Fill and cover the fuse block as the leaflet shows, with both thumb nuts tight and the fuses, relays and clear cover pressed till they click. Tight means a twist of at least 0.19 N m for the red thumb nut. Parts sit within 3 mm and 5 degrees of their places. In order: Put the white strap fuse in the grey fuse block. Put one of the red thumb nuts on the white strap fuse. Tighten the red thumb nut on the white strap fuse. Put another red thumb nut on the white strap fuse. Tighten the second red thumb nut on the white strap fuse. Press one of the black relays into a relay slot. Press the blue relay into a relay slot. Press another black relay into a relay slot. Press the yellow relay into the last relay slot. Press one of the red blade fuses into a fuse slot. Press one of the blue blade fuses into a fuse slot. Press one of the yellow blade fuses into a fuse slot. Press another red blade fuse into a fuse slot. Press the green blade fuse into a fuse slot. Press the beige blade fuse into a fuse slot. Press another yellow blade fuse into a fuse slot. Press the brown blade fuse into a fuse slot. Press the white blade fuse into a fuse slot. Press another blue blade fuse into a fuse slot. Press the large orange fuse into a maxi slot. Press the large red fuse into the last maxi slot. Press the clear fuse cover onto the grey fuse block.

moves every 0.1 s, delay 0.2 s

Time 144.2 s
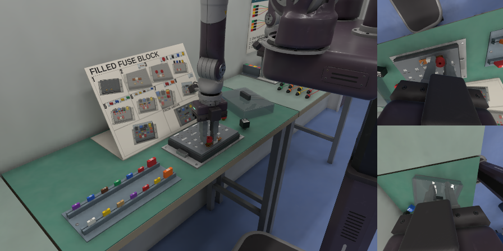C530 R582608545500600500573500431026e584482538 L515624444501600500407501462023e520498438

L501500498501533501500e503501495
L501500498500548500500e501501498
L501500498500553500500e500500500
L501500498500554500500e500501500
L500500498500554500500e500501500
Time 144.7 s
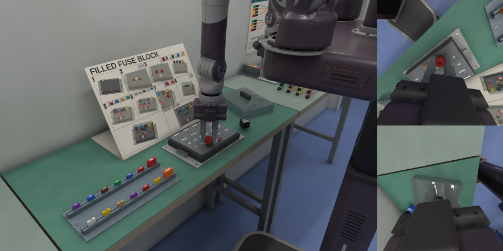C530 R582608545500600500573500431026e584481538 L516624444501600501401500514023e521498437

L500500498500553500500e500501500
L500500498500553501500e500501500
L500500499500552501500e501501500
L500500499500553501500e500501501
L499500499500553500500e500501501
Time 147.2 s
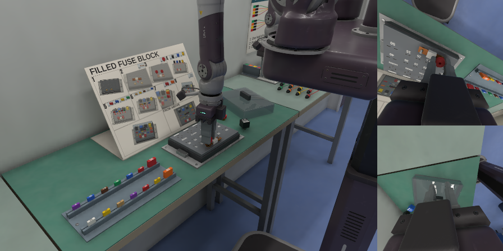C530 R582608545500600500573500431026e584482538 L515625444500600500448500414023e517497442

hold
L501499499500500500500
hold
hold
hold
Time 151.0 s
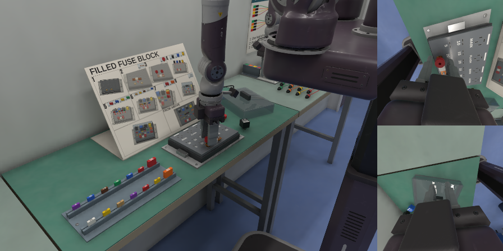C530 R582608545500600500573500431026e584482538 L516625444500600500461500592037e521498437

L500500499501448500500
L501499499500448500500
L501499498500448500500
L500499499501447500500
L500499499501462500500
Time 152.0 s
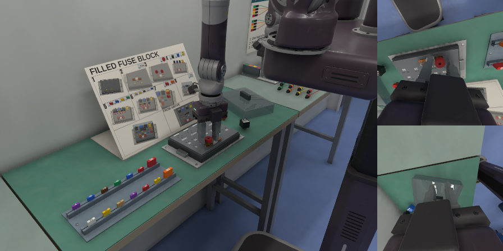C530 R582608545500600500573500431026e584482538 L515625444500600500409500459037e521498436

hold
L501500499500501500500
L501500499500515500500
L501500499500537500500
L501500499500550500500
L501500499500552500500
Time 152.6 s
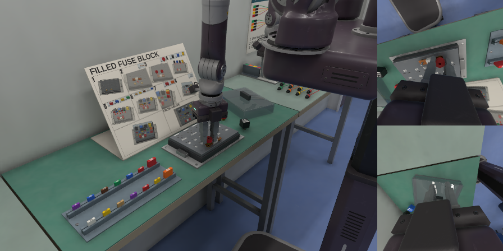C530 R582608545500600500573500431026e584482538 L515625444500600500405500468023e521498437

L500500499500553500500
L500500499500553500500
L500500499500553500500
L500500499500552501500
L500500499500552501500
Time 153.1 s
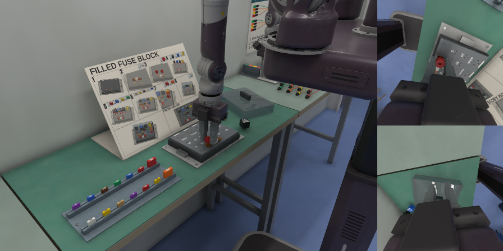C530 R582608545500600500573500431026e584482538 L516625444501600500416501554023e521498437

L500500499500553500500
L500500499500543500500
L500500499500528500500
L500500499500520500500
L500500499500517500500
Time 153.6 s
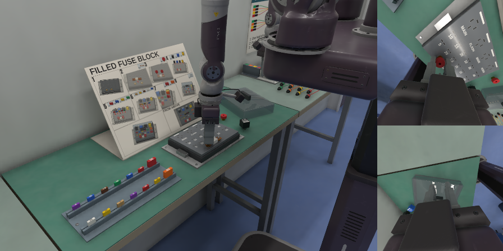C530 R582608545500600500573500431026e584482538 L516625444501600500507500600023e521498437

L500500499500517501500
L500500499500517501500
L500500499500527500500
L500500499500542500500
L500500499500550500500
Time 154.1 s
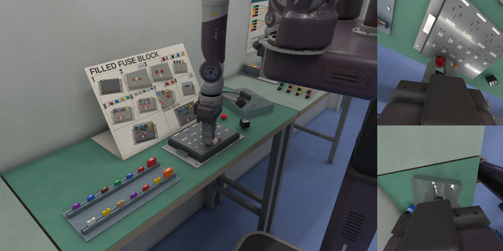C530 R582608545500600500573500431026e584482538 L516625444500600500542500591023e521498437

L500500499500552501500
L500500499500552501500
L500500500500552501500e498500505
L500500500500553501500
L500500500500553501500
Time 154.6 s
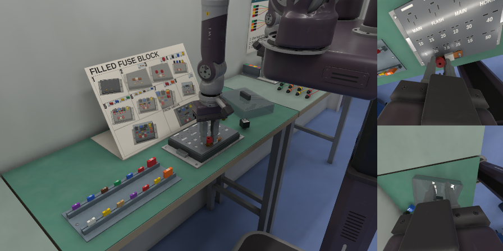C530 R582608545500600500573500431026e584482538 L516625444500600499598500521023e521498437

L500500500500552501500e494500509
L500500500500552501500
L501500500500552501500e496500506
L501500500500553501500
L501500500501553501500
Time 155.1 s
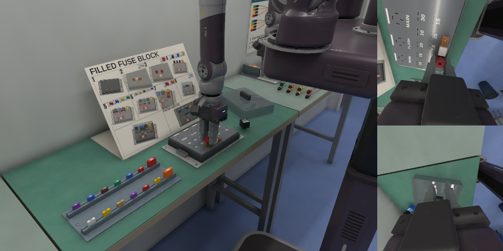C530 R582608545500600500573500431026e584481539 L515625444500600499568500427023e518498440

L501500500501553500500
L501500500500553500500e499501500
L501500499500552500500
L501500499501538500500
L501500499501517500500
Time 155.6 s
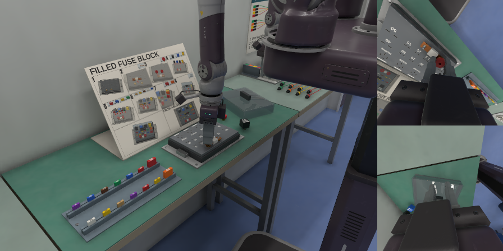C530 R582608545500600500573500431026e584482539 L515625444500600500473500404023e517498442

Le499501502
hold
hold
L501500499500499500514
hold
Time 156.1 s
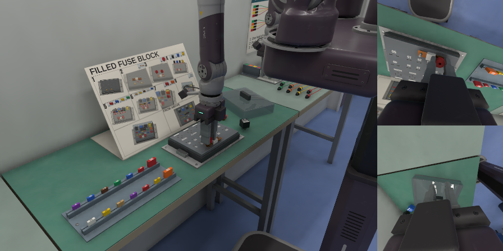C530 R582608545500600500573500431026e584482539 L515625444500600500441500419023e517498442

L501500499
L500500499501485500500
L500500498501463500500
L500499498500450500500
L500499499500447500500
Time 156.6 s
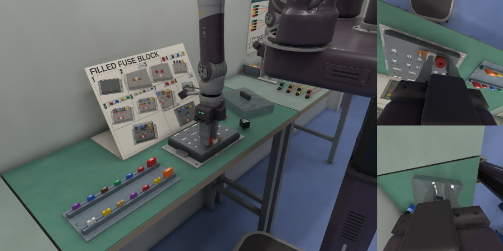C530 R582608545500600500573500431026e584482539 L515625444500600500449500414037e517498442

L501499499500447500500
L501500499500447500500
L500500499500448500500
L500499499501447500500e503500495
L500499499501448500500
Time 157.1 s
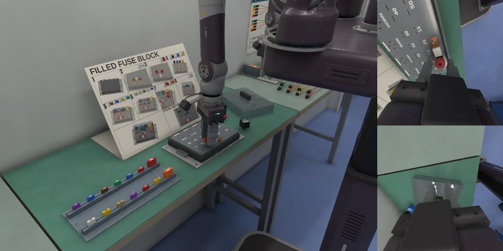C530 R582608545500600500573500431026e584482539 L516625444499600500534500406037e518498442

L500499499500447499500
L501499499500447499500
L501500498501448500500
L500500499500448500500
L500499499500448500500
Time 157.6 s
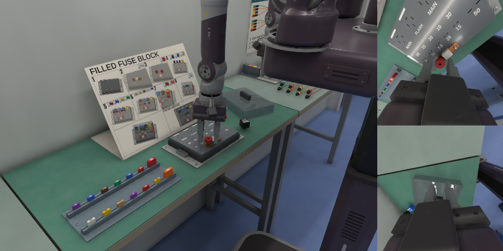C530 R582608545500600500573500431026e584481539 L516625444500600499600500490037e520498438

L500499499500448500500
L500500499501447500500
L501500498501447500500
L501499498501448500500
L500499499500463499500
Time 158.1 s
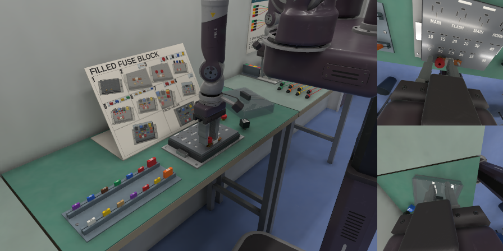C530 R582608545500600500573500431026e584482539 L515625444500600499560501580037e521498438

L500499499500484499500
hold
L500500499500500500463
hold
L501499499
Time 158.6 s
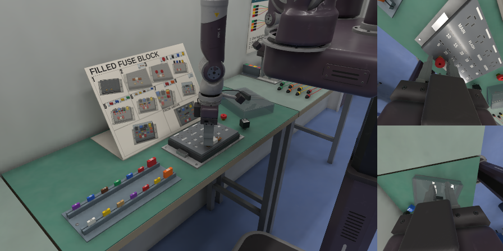C530 R582608545500600500573500431026e584482539 L516625444501600499509501600037e520498438

hold
L501499499501501500500
L501499499501515500500
L501499499500536500500
L501499499500549500500
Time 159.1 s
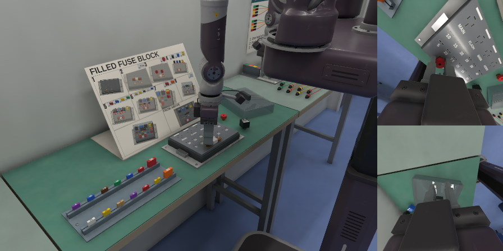C530 R582608545500600500573500431026e584481539 L515625444501600499509501600023e521498437

L501499499500553501500
L501499499500553501500
L501499499500553500500
L500499499500553500500
L500499499500552501500
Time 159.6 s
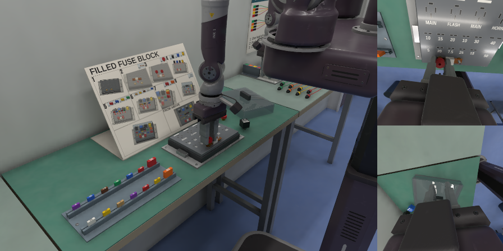C530 R582608545500600500573500431026e584481539 L515625444500600500583500557023e521499437

L500499499500552501500
L500499499500552501500
L500499499500552501500
L500499499500552501500
L500499499500552501500e496499507
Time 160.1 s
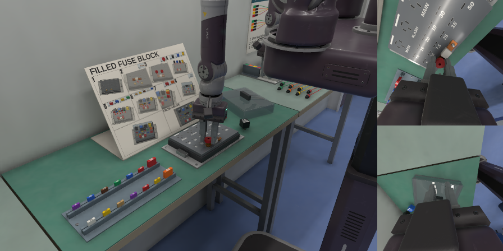C530 R582608545500600500573500431026e584482539 L516625444500600500595500468023e520498439

L500499499500552501500
L500499499500491500500
hold
hold
hold
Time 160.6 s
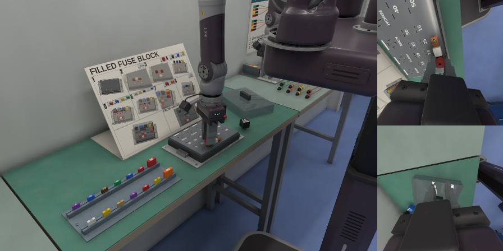C530 R582608545500600500573500431026e584482539 L515625444500600500537500407023e518498441

hold
L500499499501509500500
L500499499501519500500
L500499499500523500500e499500502
L500499499500522500500
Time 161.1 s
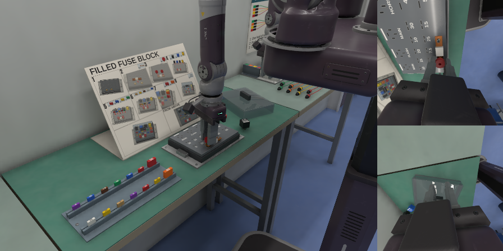C530 R582608545500600500573500431026e584482539 L515625444500600500550500414023e518498440

L501499499500514500500
hold
hold
hold
hold
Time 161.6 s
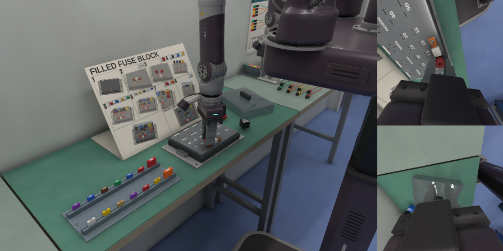C530 R582608545500600500573500431026e584482539 L515625444500600500528500404023e518498441

L501499499500501500510
L501499499501501500508
hold
L500500499
L500494499
L500484499
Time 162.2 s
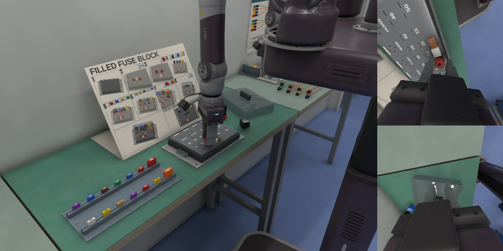C530 R582608545500600500573500431026e584482539 L516625444500600500527500404031e518498441

L502482507500493500500
L507489521500481500500
L508496522500480500500
L504498512500489500500
hold
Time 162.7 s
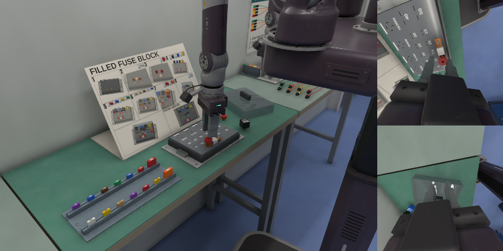C530 R582608545500600500573500431026e584482539 L516620446500600500535500406031e521493442

hold
hold
hold
hold
L501500499
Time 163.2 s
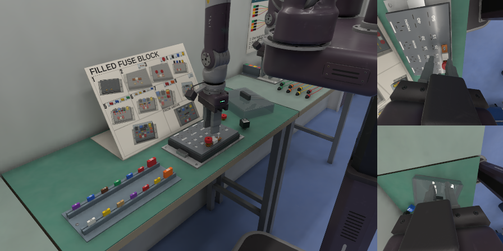C530 R582608545500600500573500431026e584481539 L518619451500600500549500413031e522492444

hold
hold
L500499499
hold
L501500500500499500511
L505501514501487500500
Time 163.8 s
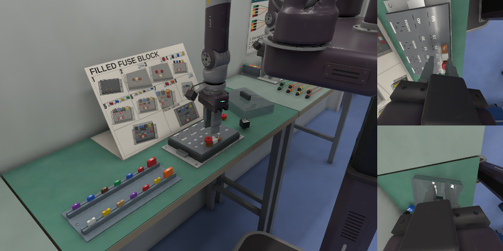C530 R582608545500600500573500431026e584482539 L518619451500600500549500413031e522492445

L510502532501472500500
L514503540500464499500
L514505543500462499500
L514505544500462500500
L513505542500462500500
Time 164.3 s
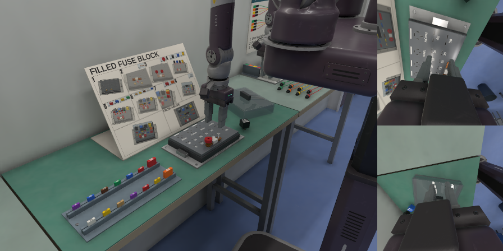C530 R582608545500600500573500431026e584481538 L522620463500600500576501435042e526494455

L510504531501471499500
L507502519501483499500
L504501514501489499500
L503501511500491500500
L502501511500491501500
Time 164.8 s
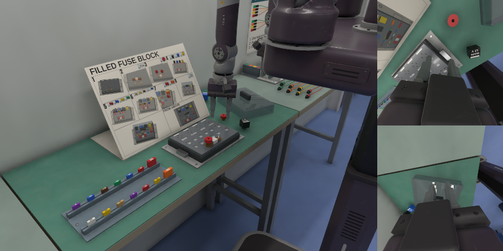C530 R582608546500600500573500431026e584481538 L528623482500600500599500487042e530496473

L503501512499491501500
L504501512499491500500
L504501513498489501500
L506504523498479501500
L510508534498469502500
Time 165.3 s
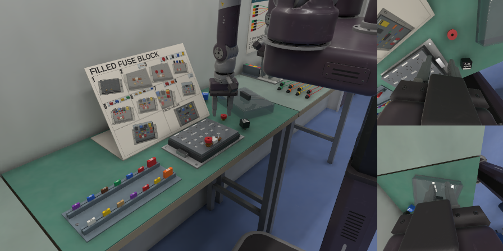C530 R582608545500600500573500431026e584481538 L530625489501600502600499507042e532498475

L511509532500470501500
L508509523501476500500
L504505512501486499500
hold
L500499499501499500500
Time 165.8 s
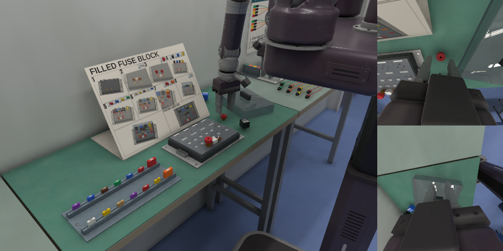C530 R582608546500600500573500431026e584481538 L534629503499600499587501549042e539507477

hold
hold
L500508498
L500515497501500499500
L500514498
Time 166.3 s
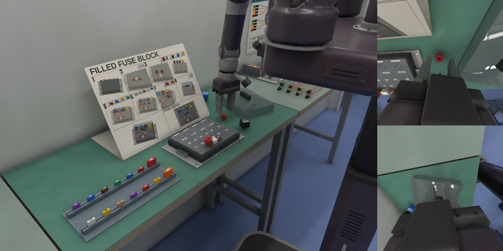C530 R582608545500600500573500431026e584481538 L534630504499600500585501553042e539507477

L500510499
hold
hold
L500499499
hold
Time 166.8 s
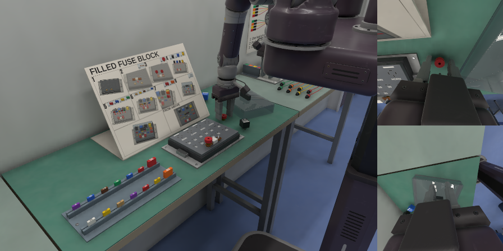C530 R582608545500600500573500431026e584481538 L534636503500600500585500553042e539514477

L500499499500500500460
L500499499500500500460
L500499499500500500460
L500499499500500500490
L500499499500500500490
L500499498500500500490
hold
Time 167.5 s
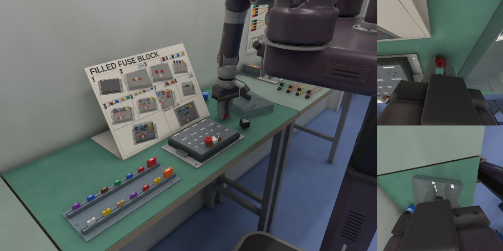C530 R582608545500600500573500431026e584481538 L534636504500600500585500553023e538514477

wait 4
L501489499501500501500
L500479498501498501500
L499480492500488500500
L498487484500476500500
L496490479500468500500
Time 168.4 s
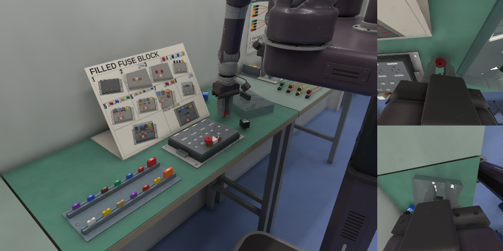C530 R582608545500600500573500431026e584481538 L534631503500600501584500554023e539509477

L495492476500464499500
L496493474499463499500
L496493475499464500500
L496494480500471500500
L497496485500477500500
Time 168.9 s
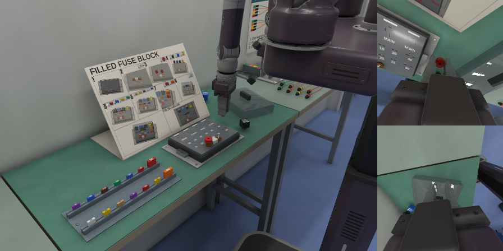C530 R582608545500600499573500431026e584481538 L532626492500600500539500592023e536500476

L498497486500480500500
L498496486500479500500
L497496483499478500500
L497496482499476500500
L497496481500474501500
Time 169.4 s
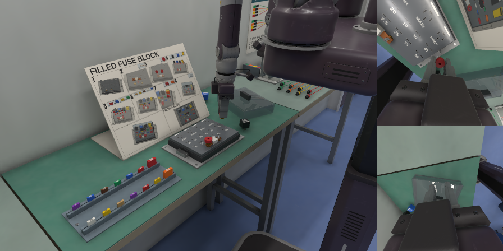C530 R582608545500600500573500431026e584481539 L530624485500600501496499600023e532497475

L497496477500469500500
L496495475500465500500
L496495474500463500500
L495496474500463500500
L495496474500463500500
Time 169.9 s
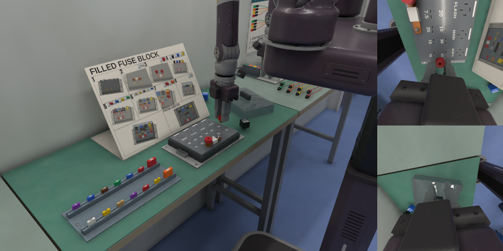C530 R582608545500600500573500431026e584481539 L528621473499600499439500580023e528494473

L496496474500464500500
L496498473500463500500
L496499476500466500500
L497501481500473500500
L498502487499481500500
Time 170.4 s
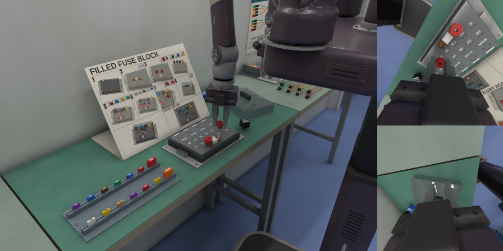C530 R582608545500600500573500431026e584481539 L525620459500600500402500520023e521493469

L500502493499491500500
hold
L500499499
Le506496490
hold
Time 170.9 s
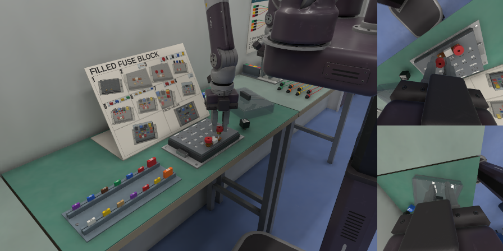C530 R582608545500600500573500431026e584481539 L524621453500600499400500490023e517495467

hold
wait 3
L501500498
hold
hold
hold
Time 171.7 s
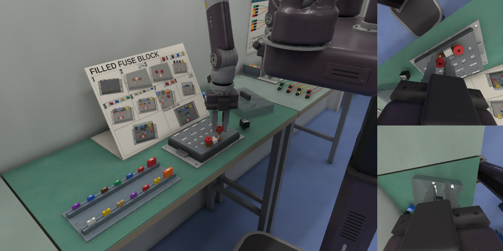C530 R582608545500600500573500431026e584481539 L524621453500600499400500490023e517495467

L500500499501500500500
L499501499502499500500
L499503498
L500504498
L500504499
L500504499
L500503499
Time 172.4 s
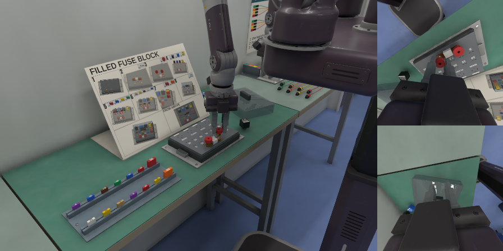C530 R582608545500600500573500431026e584481539 L524622453500600500401500490023e516497467

L500502499
L501502499
hold
L500501499
hold
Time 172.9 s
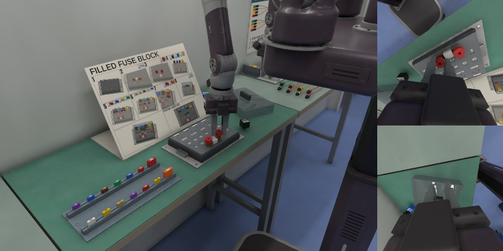C530 R582608545500600500573500431026e584481539 L524624453500600500401500490023e516499467

hold
L500500499500522500500
L500500499500545500500
L500501499500553500500
L500500499500552500500
L500500499501552500500
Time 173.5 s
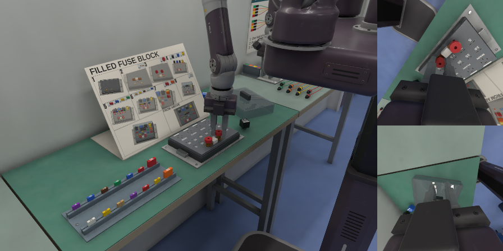C530 R582608545500600500573500431026e584482539 L524624453500600500406500533023e516499467

L500500499501553500500
L500500499500553501500
L500500499500552501500
L500500499500552500500
L500500499500552500500
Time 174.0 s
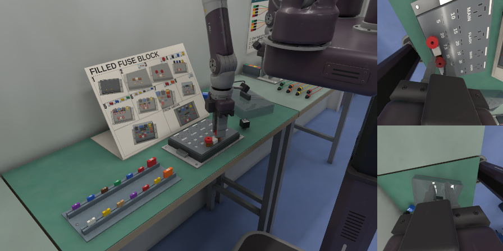C530 R582608545500600500573500431026e584481539 L524624453500600500478500598023e516499467

L500500499501553500500
L500500499500553500500
L500500499500552501500
L500500499500552500500
L500500499500552500500
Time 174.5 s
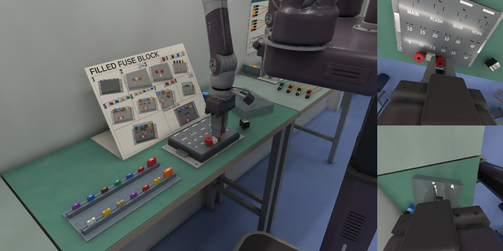C530 R582608545500600500573500431026e584481539 L524624453501600499571500571023e516499467

L500499500500553501500
L500499500500552501500
L500499500501552500500
L500499500501553500500
L500499500500553501500
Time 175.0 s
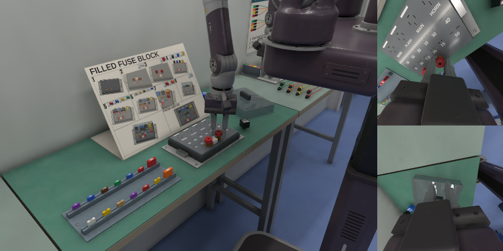C530 R582608545500600500573500431026e584482539 L524624453500600499598500478023e517499467

L500499500500552501500
L500499500501552500500
L500499499501552500500
L501499499501553500500
L501499499500553500500
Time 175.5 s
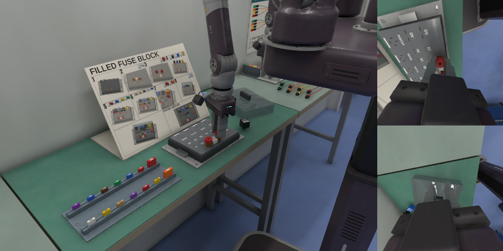C530 R582608545500600500573500431026e584481539 L524624453500600499534500406023e517499466

L501499499501552500500
L501499499501552500500
L501498499500549500500
L500498499501530500500
L500498499501510500500
